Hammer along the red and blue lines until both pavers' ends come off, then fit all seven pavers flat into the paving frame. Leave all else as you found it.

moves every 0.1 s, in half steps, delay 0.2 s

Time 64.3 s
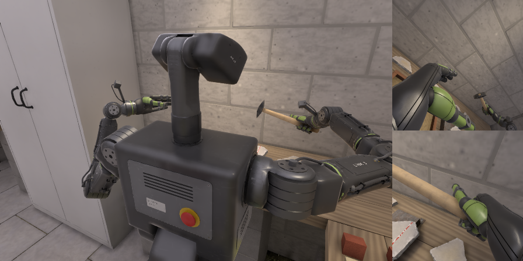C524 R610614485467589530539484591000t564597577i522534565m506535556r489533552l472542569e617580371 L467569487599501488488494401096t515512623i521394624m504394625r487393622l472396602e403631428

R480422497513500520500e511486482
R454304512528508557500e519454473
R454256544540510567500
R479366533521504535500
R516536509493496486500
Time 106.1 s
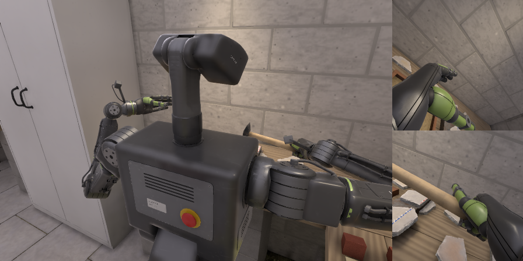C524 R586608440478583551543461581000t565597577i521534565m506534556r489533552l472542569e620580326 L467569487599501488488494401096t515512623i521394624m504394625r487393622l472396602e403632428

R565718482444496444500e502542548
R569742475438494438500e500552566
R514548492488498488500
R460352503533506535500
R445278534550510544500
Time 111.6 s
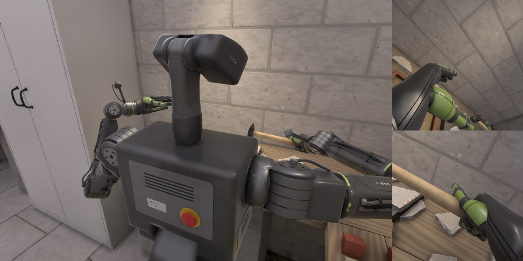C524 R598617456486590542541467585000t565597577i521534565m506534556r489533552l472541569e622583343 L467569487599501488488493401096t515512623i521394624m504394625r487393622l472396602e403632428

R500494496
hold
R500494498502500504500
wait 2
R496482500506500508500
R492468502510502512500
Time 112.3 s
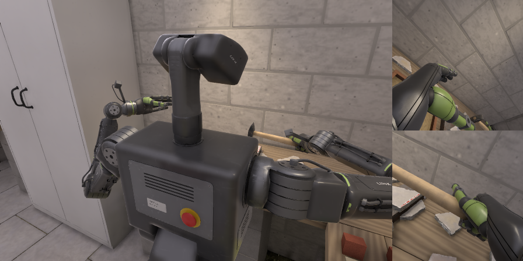C524 R598617456486590542541467585000t565597577i521534565m506534556r489533552l472541569e622583342 L467569487599501488488494401096t515512623i521394624m504394625r487393622l472396602e403632428

R488448504517502515500
R484434507521502517500
R482428507521504519500
R482432507521504519500
R488446504517502515500
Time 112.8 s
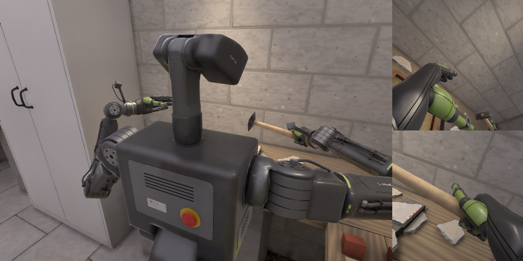C524 R595607458479584551545462581000t565597577i521534565m506534556r489533552l472541569e622582341 L467569487599501488488494401096t515512623i521394624m504394625r487393622l472396602e403632428

R496476500508500508500
R518560491489498484500
R543652482466498457500e498516506
R565740474446496434500e495536530
R567746474445494430500e490556548
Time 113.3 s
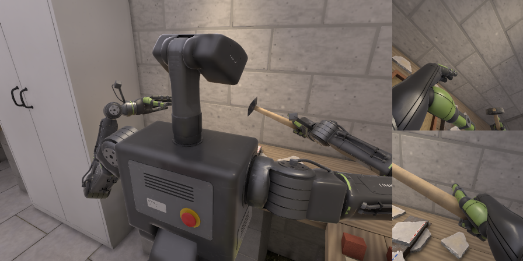C524 R594602459477579557547458578000t565597577i521534565m506534556r489533552l472541569e622582341 L467569487599501488488494401096t515512623i521394624m504394625r487393622l472396602e403632428

R512550492490498486500e498512506
R456352502529504541500e505466468
R428270507546508554500e503456470
R424296493542504547500e501466474
R473456479508500508500e499492482
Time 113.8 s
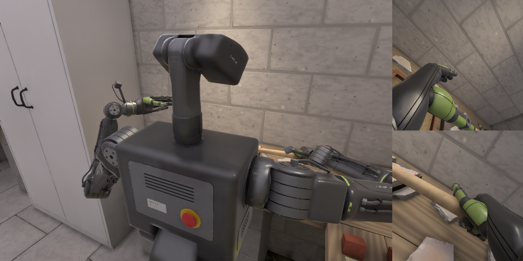C524 R601625455491590544539463584000t565597577i521534565m506535556r489533552l472541569e622585341 L467569487599501488488494401096t515512623i521394624m504394625r487393622l472396602e403632428

R527614477475496467500e496516504
R569736473448494436500e493542532
R571748473443494430500e492554550
R514550492488498486500
R454350502529504539500
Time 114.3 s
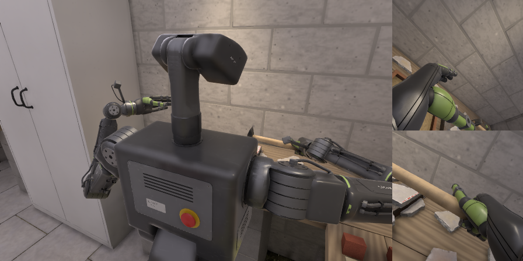C524 R599627452497591540536463586000t565597577i521534565m506535556r489533552l472541569e621586340 L467569487599501488488494401096t515512623i521394624m504394625r487393622l472396602e403632428

R428276507546508550500
R428310493540504543500
R475458479508500508500e497486486
R527604479475496469500e498506504
R565726476448494438500e497538530
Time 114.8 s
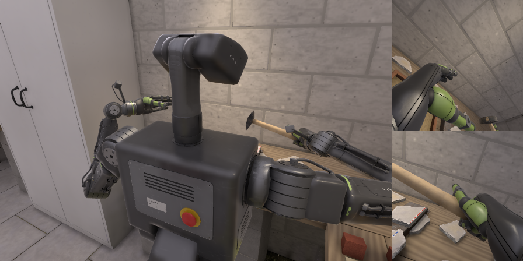C524 R590603451478579557547458577000t565597577i521534565m506535556r489533552l472542569e622582335 L467569487599501488488494401096t515512623i521394624m504394625r487393622l472396602e403632428

R569746475442494432500e494560552
R514548493488500486500e498512512
R460364501527504535500e501466472
R456350514529506529500e503466482
R474424507512500512500e502486496
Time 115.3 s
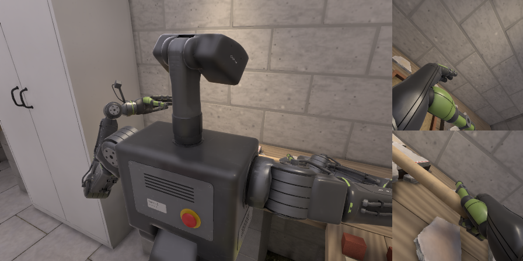C524 R600636446499593536534466588000t564600573i522535565m506535556r489532553l472541571e621587337 L467568486599501488488494401096t515512623i521394624m504394625r487393622l472396602e403632428

Re500498502
hold
R502494498502500500500
hold
hold
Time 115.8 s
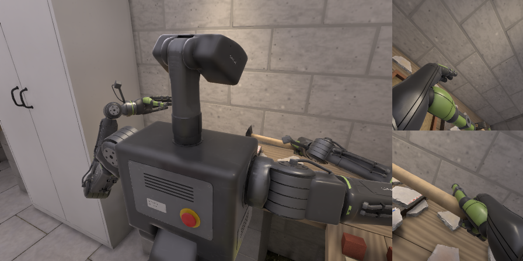C524 R594616448489587547540461583000t565597577i521534565m506535556r489533552l472542569e622583335 L467569487599501488488493401096t515512623i521394624m504394625r487393622l472396602e403632428

R494484496502500508500
R486472495504500512500
R478454491507500518500
R472442489509500522500
R470438489509500522500
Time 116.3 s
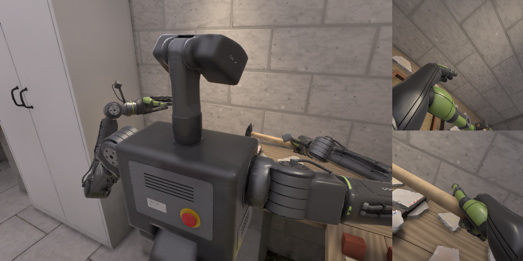C524 R592614448487587548541461582000t565597577i521534565m506534556r489533552l472542569e622582334 L467569487599501488488494401096t515512623i521394624m504394625r487393622l472396602e403632428

R470442489509500522500
R478454491507500518500
R490480492502498510500
R516554489484498491500
R543638484461496467500e501512516
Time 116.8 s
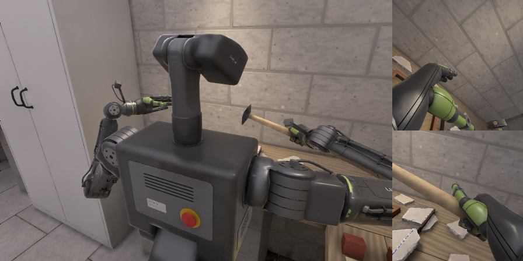C524 R584600445473580553547463580000t565597577i521534565m506534556r489533552l472542569e621579332 L467569487599501488488494401096t515512623i521394624m504394625r487393622l472396602e403632428

R571728477436494446500e500536550
R577742475434492442500e496552568
R516550493488498490500e498510512
R452354500537506533500
R422286501553510538500
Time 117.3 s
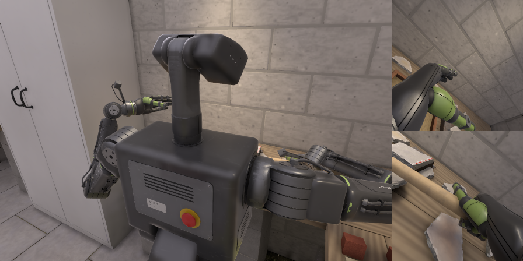C524 R597638442498598521535481592000t564601572i522535565m506535557r489533555l472542574e622585339 L467569487599501488488494401096t515512623i521394624m504394625r487393622l472396602e403632428

R423322487543504532500
R475460479508500506500
R527596481473496477500
R569714479440494450500e502536548
R575738477432492442500e501550574
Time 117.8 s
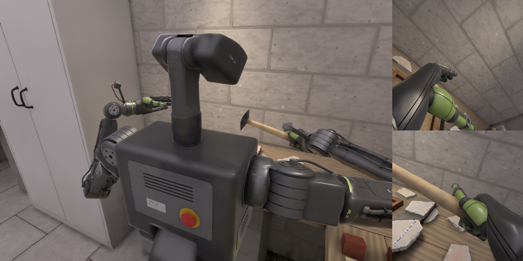C524 R584606440476585548545466583000t565597577i521534565m506535556r489533552l472542569e621579329 L466569487599500488488494401096t515512623i521394624m504394625r487393622l472396602e403632428

R516548493486498489500e501508514
R454356500537506531500e498466452
R428296501551510536500e494460452
R429340487539504529500
R477468479506500504500
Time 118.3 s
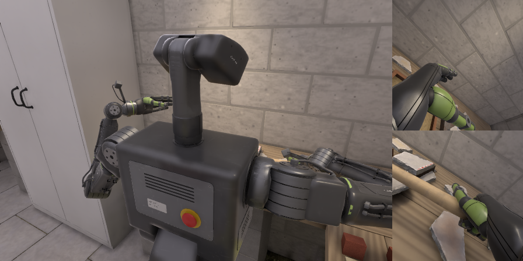C524 R591626438486593533540475588000t565597577i521534565m506535556r489533552l472542569e621582330 L467569487599501488488494401096t515512623i521394624m504394625r487393622l472396602e403632428

R523582483475496479500
R565698482444496454500
R573732477436494444500e505554570
R514548492488498488500e501504514
R458360502533504529500
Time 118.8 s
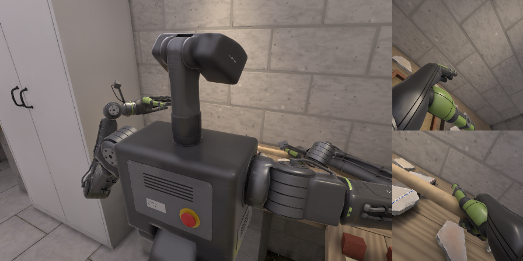C524 R589628434492596528538476589000t565597577i521534565m506535556r489533552l472541569e621583330 L467569486599501488488494401096t515512623i521394624m504394625r487393622l472396602e403632428

R454352512533506523500
R474426505
R496486500502500500500
R500494500502500500500
hold
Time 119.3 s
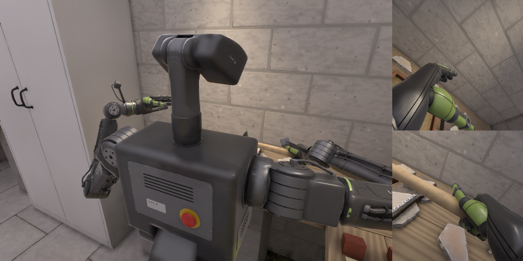C524 R586617434484591538541472587000t565597577i521534565m506535556r489533552l472541569e620580327 L467569487599501488488494401096t515512623i521394624m504394625r487393622l472396602e403632428

hold
R512494488502502500500
R525494475504504500500
R544494456506506498500
R558494442506506496500
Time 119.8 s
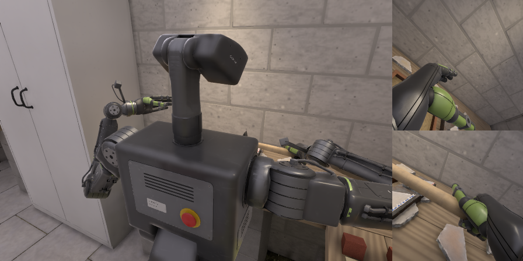C524 R587617434486591538541471587000t566597577i521534565m506535556r489533552l472541569e620579326 L467569487599501488488494401096t515512623i521394624m504394625r487393622l472396602e403632428

R566494434506508494500
R570494431506508494500
R570494431506508494500
R572494431506508494500
R572494433506508494500
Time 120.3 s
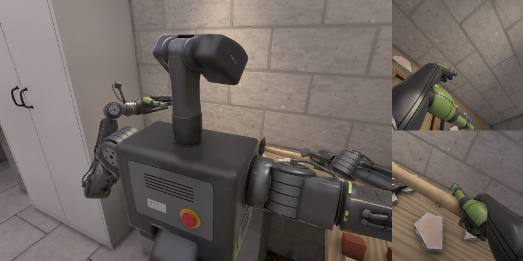C524 R603616419495590542544464582000t566596577i521534565m506535556r489533552l472541569e612571304 L467569487599501488488494401096t515512623i521394624m504394625r487393622l472396602e403632428

R572494433506510494500
R572494431506510494500
R572494431506508492500
R572494433506508492500
R570496433508510494500
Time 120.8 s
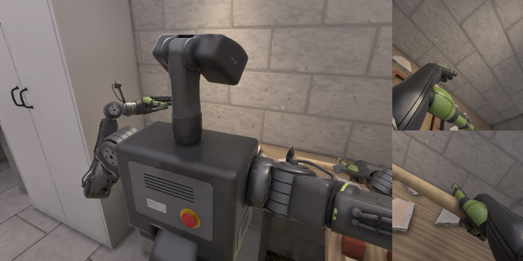C524 R623615401506588546547456577000t566596577i521534565m506535556r489533552l472541569e598562287 L467569486599501488488494401096t515512623i521394624m504394625r487393622l472396602e403632428

R572496433508510494500
R572494433506508492500
R572494433506508492500
R570496435506510494500
R566496440506508494500
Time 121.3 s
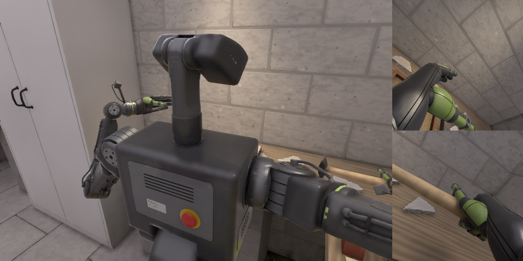C524 R643614382519585550548448571000t566596577i521534565m506535556r489533552l472541569e588560280 L467568486599501488488494401096t515512623i521394624m504394625r487393622l472396602e403632428

R560494444506508494500
R545496458504506496500
R529496475504504498500
R514496490
hold
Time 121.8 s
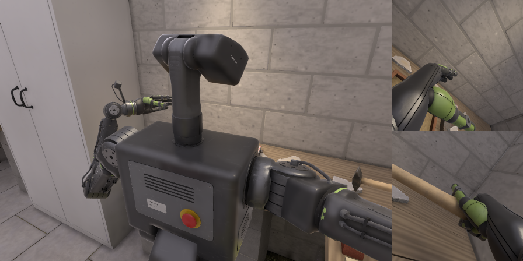C524 R661614366529581551548441565000t566596577i521534565m506535556r489533552l472541569e586562277 L467568486599501488488494401096t515512623i521394624m504394625r487393622l472396602e403632428

R498496502
R498498502
B500500501
B504500509
B511499525
B519498542
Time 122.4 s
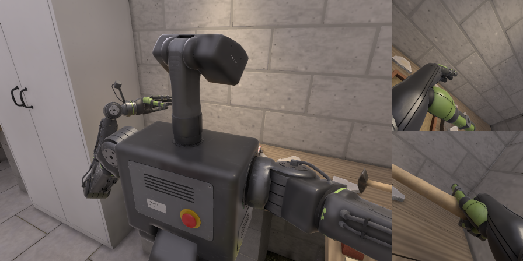C524 R663614365530580551548441565000t566596577i521534565m506535556r489533552l472541569e586562278 L467568486599501488488494401096t515512623i521394624m504394625r487393622l472396602e403632428

B524497555
B528497563
B529498566
B527498563
B523498554
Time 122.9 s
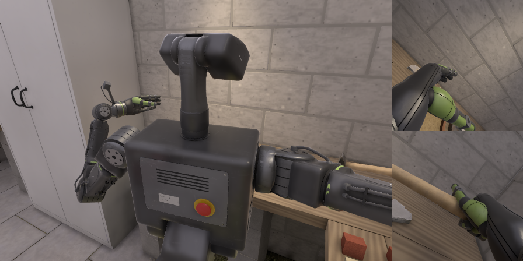C524 R665614402521580555537441572000t566596577i521534565m506535556r489533552l472541569e604562303 L453569490600501504504494400096t515512623i521394624m504394625r487393622l472396602e399632422

B518498541
B511499524
hold
hold
hold
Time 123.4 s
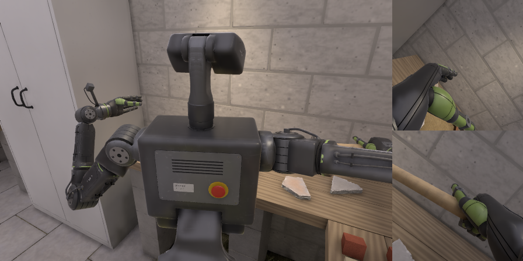C524 R661614443511581558523441577000t566596577i521534565m506535556r489533552l472541569e617562334 L436569491598501522522493403096t515512623i521394624m504394625r487393622l472396602e395632414

hold
R498498504502500504500
hold
hold
hold
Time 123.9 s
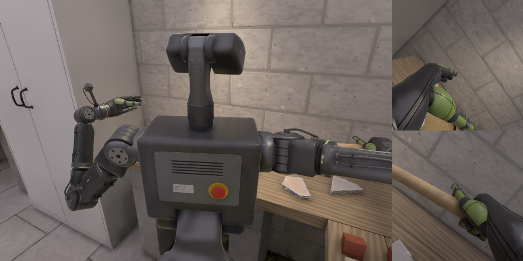C524 R660614441512580559523440577000t566596577i521534565m506535556r489533552l472541569e617562333 L436568490598501522522494403096t515512623i521394624m504394625r487393622l472396602e395632414

hold
R514496507
R533498517
R555500530
R573502537
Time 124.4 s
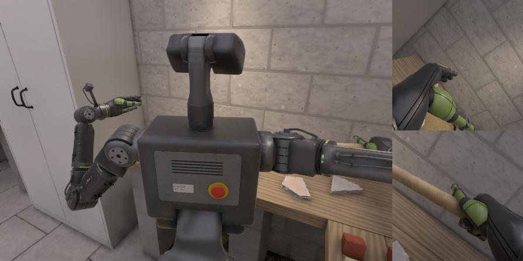C524 R663613443511580559523440577000t566596577i521534565m506535556r489533552l472541569e618562334 L435568490598501522522494403096t515512623i521394624m504394625r487393622l472396602e395632414

R582514541
R582530541
R573548537
R561560530
R541560521
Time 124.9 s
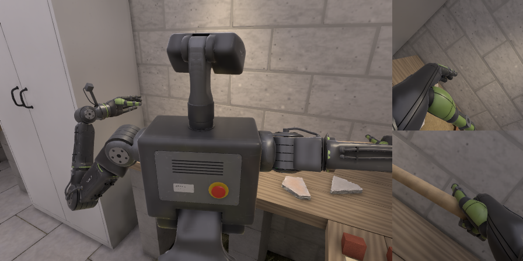C524 R683619453511580559524440577000t566596577i521534565m506535556r489533552l472541569e628565351 L436568491598501522522494403096t515512623i521394624m504394625r487393622l472396602e395632414

R524554511
R510546504
R502544502
R500544500
R498544500500500500500i501501495m499502497
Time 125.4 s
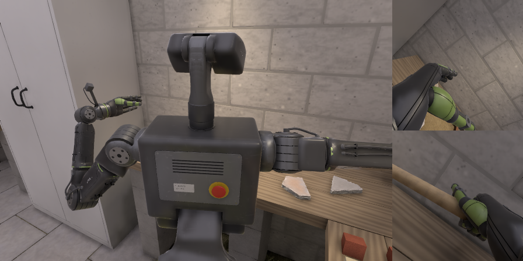C524 R692635457511580559524440577000t566596577i521534565m506535556r489533552l472541569e633574367 L436569491598501522522494403096t515512623i521394624m504394625r487393622l472396602e395632414

R498538498i501504501m499503505r500503504l500501499
R498528498i501510508m499510517r500508517l499505501
R498522498i500521521m500521534r499518532l499509507
R498520502i500523520m500525532r499521528l499508505
R500518502498502498500i500521515m501523522r500520522l499505503
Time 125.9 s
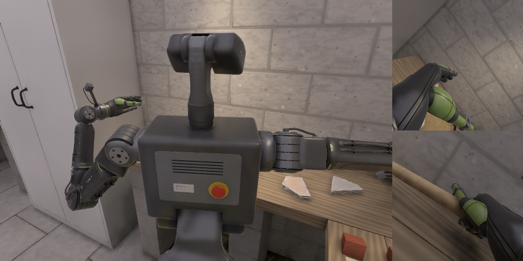C524 R692645457511580560523440576000t565597577i522539571m505538566r489536562l471545572e634578374 L435568491598501522522494403096t515512623i521394624m504394625r487393622l472396602e395632414

R498514502t499499503i500514505m501510508r501508508l499503501
R498510500t499500501i501510501r500502503
R496508498i502520509m500512512r499512512l498511511
Rt500500499i503528511m499522517r499518515l497518514
R498498500i503527511r499517513l497520512
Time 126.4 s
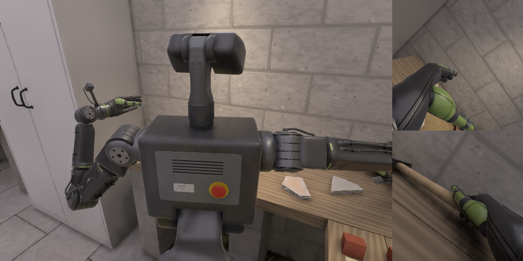C524 R692650457512580558523441577000t564595580i522563592m505561594r488556589l470553577e634580378 L436569491598501522522494403096t515512623i521394624m504394625r487393622l472396602e395632414

Ri501511505m500513506r499512505l499509504
Ri499496502r500507503l501501501
R502490508i498491500r500504502l501497500
R507480518i498492500
R509472522
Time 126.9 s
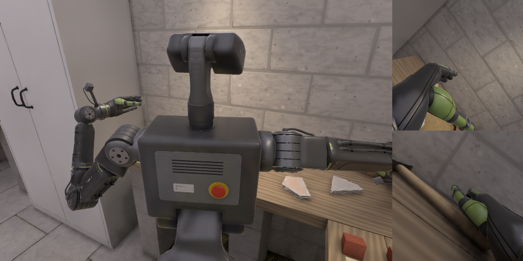C524 R692651457511580559524440577000t564595580i524586605m505584611r487578605l468570591e634581378 L436569491598501522522494403096t515512623i521394624m504394625r487393622l472396602e395632414

R509466520
R506448512
R502430506
R498414502
R498410502
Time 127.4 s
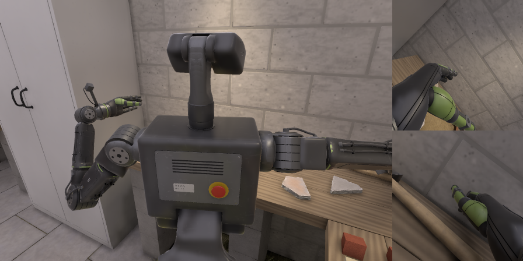C524 R694641462511580559524440577000t564595580i523580605m505584611r487578606l468569591e634579378 L436569491598501522522494403096t515512623i521394624m504394625r487393622l472396602e395632414

R500426502
R498450502
R498474502
hold
hold
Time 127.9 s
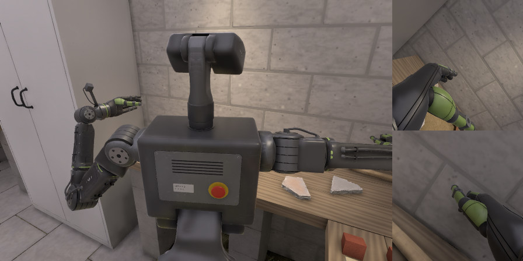C524 R694623462511580559524440577000t564595580i523580605m505584611r487578606l468569591e633574368 L436569491598501522522494403096t515512623i521394624m504394625r487393622l472396602e395632414

hold
R498498500
hold
R496500502
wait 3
Rt502498501i500501502
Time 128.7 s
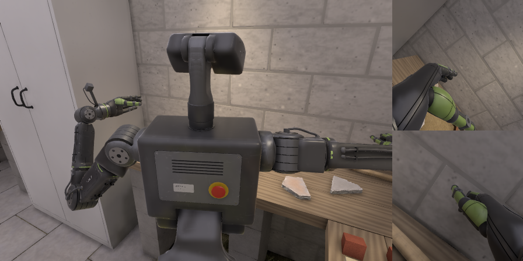C524 R694623462511580559524440577000t564595580i523580605m505584611r487578606l468569591e633573368 L436569491598501522522494403096t515512623i521394624m504394625r487393622l472396602e395632414

Rt511480513i500506511m500503503r500495499l500499500
Rt507449532i500516518m500507507r501482494l501493497
Rt481421542i501522515m501517512r502468479l506478487
Rt444414532i501517508m501518511r503469467l509472478
Rt445439514i501506502m501511506r502480471l512481475
Rt466466500i500501501m500506502l508492481
